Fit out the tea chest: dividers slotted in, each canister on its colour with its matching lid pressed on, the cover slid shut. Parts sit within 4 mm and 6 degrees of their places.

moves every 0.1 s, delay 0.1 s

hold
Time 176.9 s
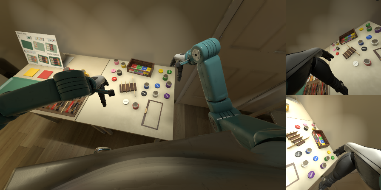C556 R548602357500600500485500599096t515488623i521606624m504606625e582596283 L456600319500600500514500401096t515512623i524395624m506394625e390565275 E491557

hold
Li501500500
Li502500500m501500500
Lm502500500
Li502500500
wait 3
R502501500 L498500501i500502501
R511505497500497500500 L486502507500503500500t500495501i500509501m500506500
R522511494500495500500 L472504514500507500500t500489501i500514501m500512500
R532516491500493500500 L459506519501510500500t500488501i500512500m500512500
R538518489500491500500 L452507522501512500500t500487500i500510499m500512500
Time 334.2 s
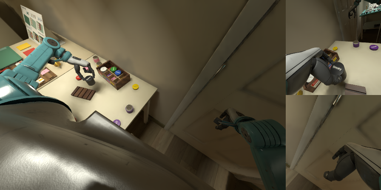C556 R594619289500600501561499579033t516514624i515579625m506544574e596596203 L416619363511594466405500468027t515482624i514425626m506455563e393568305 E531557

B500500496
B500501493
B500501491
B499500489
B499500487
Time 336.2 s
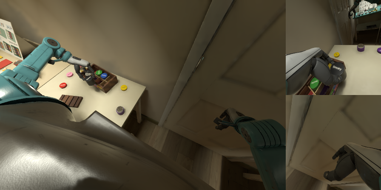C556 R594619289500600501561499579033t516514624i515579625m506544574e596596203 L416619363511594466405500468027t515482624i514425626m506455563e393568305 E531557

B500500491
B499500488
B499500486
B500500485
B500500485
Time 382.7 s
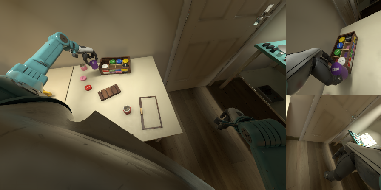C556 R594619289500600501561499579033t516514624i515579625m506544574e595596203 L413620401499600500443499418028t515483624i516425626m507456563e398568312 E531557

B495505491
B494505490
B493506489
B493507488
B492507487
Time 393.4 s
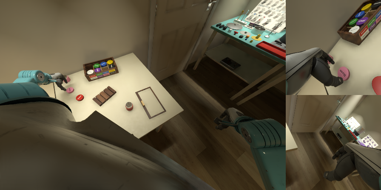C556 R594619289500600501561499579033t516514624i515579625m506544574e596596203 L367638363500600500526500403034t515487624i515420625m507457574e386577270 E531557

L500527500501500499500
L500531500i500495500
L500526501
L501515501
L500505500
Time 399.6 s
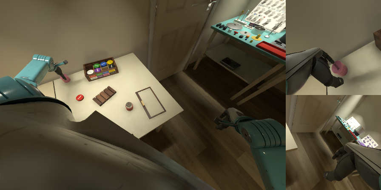C556 R594619289500600501561499579033t516514624i515579625m506544574e596596203 L356638383500600500571501429038t515490624i515417626m507457574e392574296 E531557

L504507497
L502509498
L503512497
L503515496i501502500
L503517495
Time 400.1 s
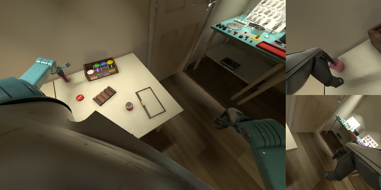C556 R594619289500600501561499579033t516514624i515579625m506544574e596596203 L357640382498600502571503429039t515490624i514414625m507457574e392576294 E531557

L503517495i502504500
Li503505501
Li503507501
Li504508501
Li504509501
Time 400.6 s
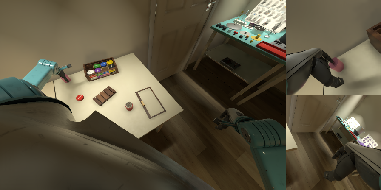C556 R594619289500600501561499579033t516514624i515579625m506544574e595597203 L358640382497600504571505430040t515490624i513413625m507457574e392577294 E531557

L496507501t500502500i504506501
L486491512495501496500
L486484513496505497500i503505501
L498487503498512498500i501499501
L509496488499517499500i499496500
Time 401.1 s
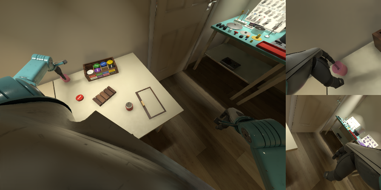C556 R594619289500600501561499579033t516514624i515579625m506544574e596596202 L355636384500600500565500424039t515492624i517419626m507457574e391572297 E531557

L513499485500519500500i498496499
L514501485500520500500i498497499
L514501486500520499500
L514502485500519499500
L514501486500519500500
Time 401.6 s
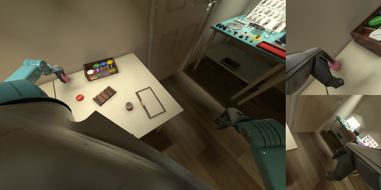C556 R594619289500600501561499579033t516514624i515579625m506544574e596596203 L362636377500600500535500406041t515492624i515415625m507457574e386572285 E531557

L514502485500520500500
L514501486500520499500
L514501485500519499500
L514501485499519500500
L514502485499520500500
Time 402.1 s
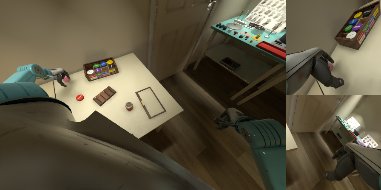C556 R594619289500600501561499579033t516514624i515579625m506544574e596596203 L369637369500600500501500400041t515492624i515415625m507457574e384572277 E531557

L514502486500520500500
L513502486500519500500
L513501485500519500500
L514501485500520499500
L514501485500520499500
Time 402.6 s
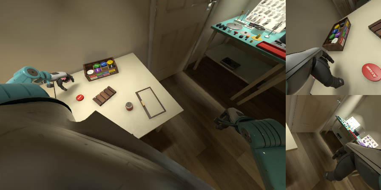C556 R594619289500600501561499579033t516514624i515579625m506544574e596596203 L376637361500600500466500406041t515492624i515415625m507457574e384573273 E531557

L514502486499519500500
L514502486499519500500
L514501486500520500500
L514501485500520500500
L514501485500519500500
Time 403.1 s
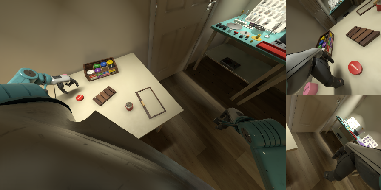C556 R594619289500600501561499579033t516514624i515579625m506544574e596596203 L383638353500600500435500424041t515492624i515415625m507457574e384574271 E531557

L514502485499519499500
L514502486499519499500
L513501486500519500500
L511500489500515500500
hold
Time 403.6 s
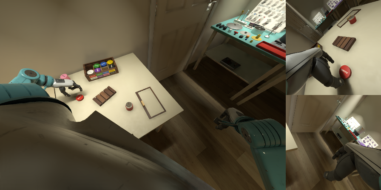C556 R594619289500600501561499579033t516514624i515579625m506544574e596596203 L390638346500600500414500449041t515492624i515415625m507457574e384574270 E531557

hold
hold
L501515500500501500500e501502505
L501528500
L500532501
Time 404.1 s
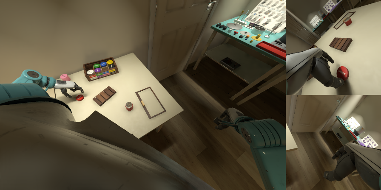C556 R594619289500600501561499579033t516514624i515579625m506544574e596596203 L391644346500600500413500451041t515492624i515415625m507457574e385575272 E531557

L500526501
L501516500
hold
hold
L500501499499500500500
Li500499500
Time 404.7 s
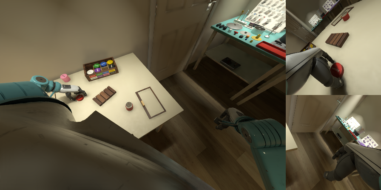C556 R594619289500600501561499579033t516514624i515579625m506544574e596596203 L391651346500600500413500451041t515492624i515415625m507457574e387578275 E531557

hold
Lt500495500i500506500
hold
L499501500
L499501500t500496500i500505500
Li500505500
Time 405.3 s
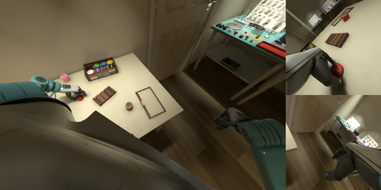C556 R594619289500600501561499579033t516514624i515579625m506544574e596596203 L391651346500600500413500451035t515488624i515419625m507457574e387578275 E531557

Lt500496500i500505500
Lt500496500i500505500
Lt500496500i500505500
Lt500496500
Li501503500
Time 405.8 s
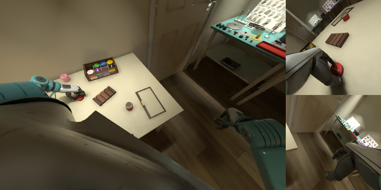C556 R594619289500600501561499579033t516514624i515579625m506544574e596596203 L391651346500600500413500451030t515485624i514423625m507457574e387578275 E531557

Lt501491499i502509499m500500498
Lt501484497i502516497m500500497
L500494499t501484497i502517497m500500497
L501480499t501483497i502518496m500500497
L506465499500502500500m500500497
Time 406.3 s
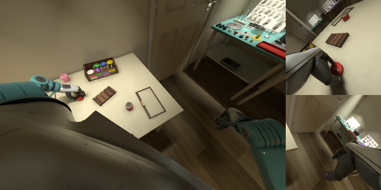C556 R594619289500600501561499579033t516514624i515579625m506544574e596596203 L391649346500600499413500451027t515482624i515425625m507457571e386576273 E531557

L513455497500505500500m500500497
L525456495500509500500m500500497
L538465492500513500500
L547477490500516499500i502517497m500500497e495491497
L552488488499517499500
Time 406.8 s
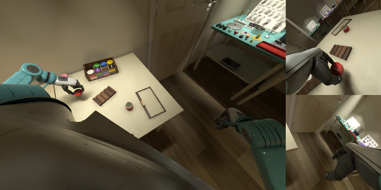C556 R594619289500600501562499579033t516514624i515579625m506544574e596596203 L403629343499600500407499464027t515483624i515425625m507457567e382569268 E531557

L555496488499518499500
L556499488500519499500m500499498
L556500488500519499500
L556500488500519499500
L555500488500519499500e503496529
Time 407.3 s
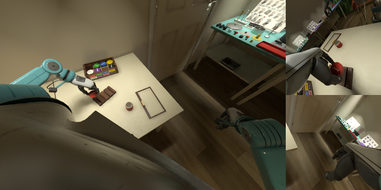C556 R594619289500600501562499579033t516514624i515579625m506544574e596596203 L432627336499600500400499497027t515483624i516425625m507456563e382569276 E531557

L556500488500519499500
L556500488500519499500
L556500489500519499500
L555500489500518499500
L555500489500518499500
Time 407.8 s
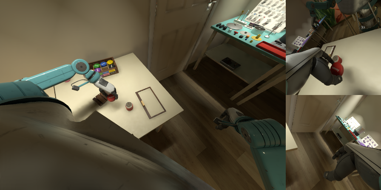C556 R594619289500600501562499579033t516514624i515579625m506544574e596596203 L461627330500600500405500531027t515483624i516425625m507456563e388568296 E531557

L548503490500516499500
L536510493500512499500
L522512495500507499500
L510507498
L502502500500501500500t502483497m500499499
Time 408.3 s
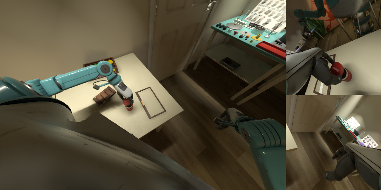C556 R594619289500600501562499579033t516514624i515579625m506544574e596596203 L480631325500600499414500550027t515483624i516425625m507456563e400578304 E531557

hold
hold
L500508501501500499500
L500516503501499498500
L500520502
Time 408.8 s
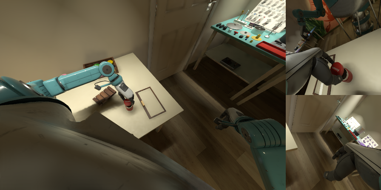C556 R594619289500600501561499579033t516514624i515579625m506544574e596596203 L480633326501600500414500551028t516483624i516425625m507455562e401579303 E531557

L500520502
L500517501
L500512500
L500506500
hold
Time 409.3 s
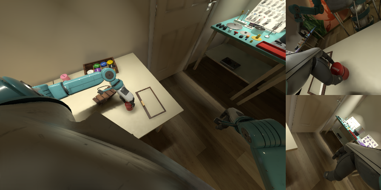C556 R594619289500600501561499579033t516514624i515579625m506544574e596596203 L480642326502600500413501550028t516483624i516425625m507455562e402582302 E531557

hold
L500500500
hold
Lt501491499i500509499
Lt500499500i500501500
Lt500501500i500499500
Lt500502500i501499500
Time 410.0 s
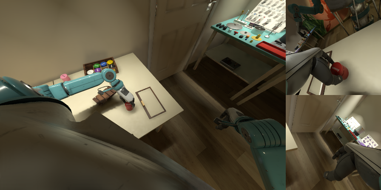C556 R594619289500600501561499579033t516514624i515579625m506544574e596596203 L480642326502600500413501550030t516484624i515424625m507455562e402582302 E531557

Lt500502500i500498500
Lt500503500i500498500
Lt500505500i500494500m500501504
Lt500504500i500495500m500502507
Lm500501508
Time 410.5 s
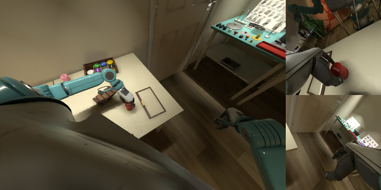C556 R594619289500600501561499579033t516514624i515579625m506544574e596596203 L480642326502600500413501550037t516489624i515418625m507456566e402582302 E531557

Lm500501507
L500494500m500500505
L500484500
L496483503
L488491507
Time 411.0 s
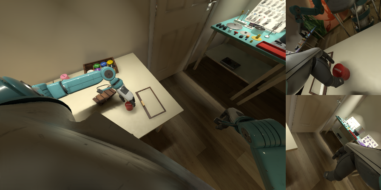C556 R594619289500600501561499579033t516514624i515579625m506544574e596596203 L479637327502600501413501550038t516490624i515417625m507457573e401580303 E531557

L482500509500500501500
L481506510m500500501
L486508508
L493508504
L497507501
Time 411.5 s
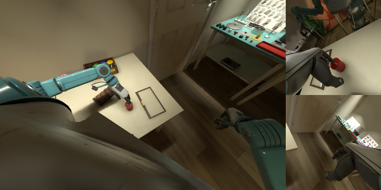C556 R594619289500600501561499579033t516514624i515579625m506544574e596596203 L472639331501600500413501550038t516490624i515417625m507457574e398578303 E531557

L497509501
L496512502
L495515502500500502500
L495516502i500503500
hold
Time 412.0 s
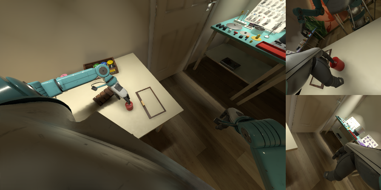C556 R594619289500600501561499579033t516514624i515579625m506544574e596597203 L471640332504600499414504550040t516490624i515413625m507457574e399578303 E531557

Li500506501
hold
Li499508502
L499511499i499509502
L511498493
L522486487i500509501
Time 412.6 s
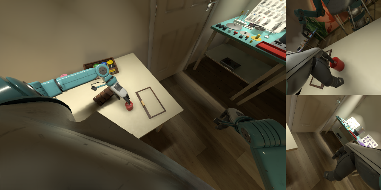C556 R594619289500600501561499579033t516514624i515579625m506544574e596597203 L472640332504600498414504550039t516490624i514416626m507457574e399578303 E531557

L520486487506500501500
L509493491510500497500i501497499
L502502492513500494500i501495499e487497483
L502505493514500492500
L502505493513500492500i500497500
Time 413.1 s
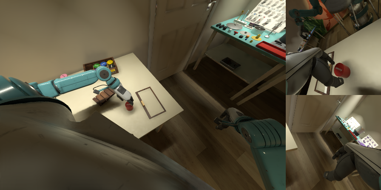C556 R594619289500600501561499579033t516514624i515579625m506544574e596596203 L478636326508599513414500550037t516490624i515419626m507457574e395577297 E531557

L502504494511500494500
L501506496507500496500
L501510498
L500512500
L500511500
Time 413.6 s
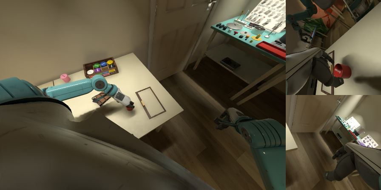C556 R594619289500600501561499579033t516514624i515579625m506544574e596596203 L479640325516595526414500550038t516490624i515417626m507457574e393578292 E531557

L500507500
hold
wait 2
Lt500494500i500504500
hold
Li500504500
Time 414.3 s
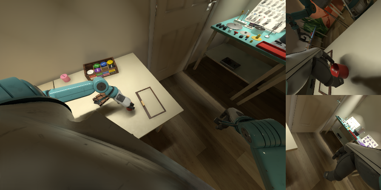C556 R594619289500600501561499579033t516514624i515579625m506544574e596596203 L479642325516595526414500550035t516487624i515419626m507457574e393579292 E531557

Lt500496500i500505500
Lt500497500i500505500
Lt500497500i500506500
Li500504499
Lt500493499i501507499m500500497
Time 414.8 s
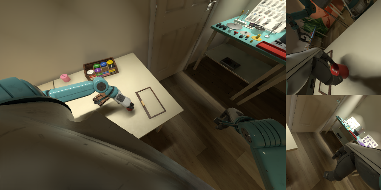C556 R594619289500600501561499579033t516514624i515579625m506544574e596596203 L479642325515595526414500550029t515484625i515424626m507457574e393579292 E531557

Lt500487498i501511498
Lt501487498i501511498m500500497
L500492501t501486498i501513498m500500497
L500479501m500500497
L499465502500498500500m500500497
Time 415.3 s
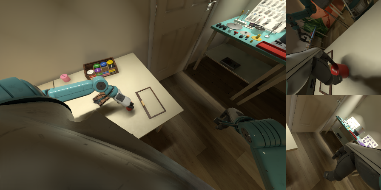C556 R594619289500600501561499579033t516514624i515579625m506544574e596596203 L479638325516595526414500550027t515483624i515424625m507456570e392577293 E531557

L496454505500496500500m500500497
L493453512500492500500e488475506
L489462519500487500500m500500497e490482500
L485475525500483500500
L483488527500481500500m500500497
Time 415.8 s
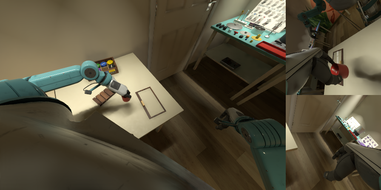C556 R594619289500600501561499579033t516514624i515579625m506544574e596596203 L474618332510595528406500534027t515482624i515424625m507456566e386566294 E531557

L481497529501481500500
L479500529501481500500
L477500530501481500500m500499499
L476500530501481500500
L474501530501481501500
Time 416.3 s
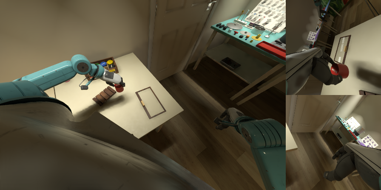C556 R594619289500600501561499579033t516514624i515579625m506544574e596596203 L464617346502595531400500504027t515482624i515424625m507456563e385568290 E531557

L472501530501481501500
L471500531501481500500
L471499532501481500500
L470500532501481501500
L470500531501480501500
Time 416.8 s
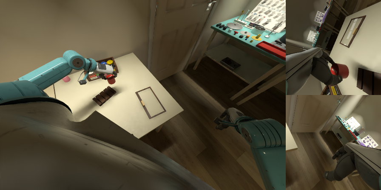C556 R594619289500600501561499579033t516514624i515579625m506544574e596596203 L448618365489595530406500466028t515482624i515424625m507455563e386570288 E531557

L469500531501480501500
L469500532501481501500
L468500533501482501500
L466500533501481501500
L464500533501481501500
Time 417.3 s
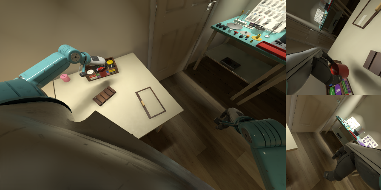C556 R594619289500600501561499579033t516514624i515579625m506544574e596596203 L431618381478594525423499436028t515482624i515424625m507455563e388571292 E531557

L463499533501481501500
L461499534501481501500
L459500535501481501500
L458500535501481501500
L457499535501482501500
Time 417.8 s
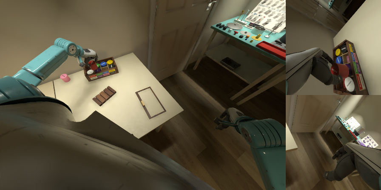C556 R594619289500600501561499579033t516514624i515579625m506544574e596596203 L410618399470594517449499414028t515482624i515424625m507455563e392570302 E531557

L463503531501484501500
L472510523501488501500
L484512513500493501500
L493507506
hold
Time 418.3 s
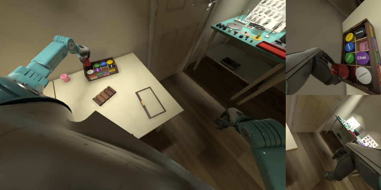C556 R594619289500600501561499579033t516514624i515579625m506544574e596596203 L397621409467594511466499406028t515482624i515424625m507455563e399570311 E531557

hold
hold
hold
L501510498500500499500
L502519497499500498500
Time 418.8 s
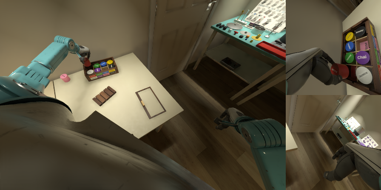C556 R594619289500600501561499579033t516514624i515579625m506544574e596596203 L397623409467594511466499406028t515482624i515424625m507455563e399570311 E531557

L500524498
L498523501
L499525501
L500525501
L500522500
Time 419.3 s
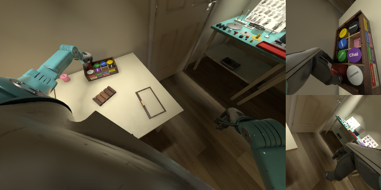C556 R594619289500600501561499579033t516514624i515579625m506544574e596596203 L397636409468594510466499406028t515482624i515424625m507455563e404575312 E531557

L500517500
L500509500
hold
hold
hold
Lt501493499i501507499
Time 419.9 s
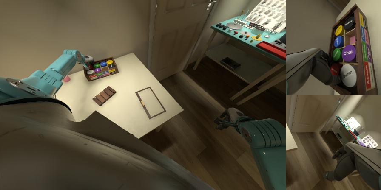C556 R594619289500600501561499579033t516514624i515579625m506544574e596596203 L397640409468594510466499406028t515482624i515424625m507455563e406576313 E531557

L500502500500500499500t501500500i500500501
Lt500501500i500499500
Lt500501500i500498500
Lt500501500i500497500
Lt500502500i500496500
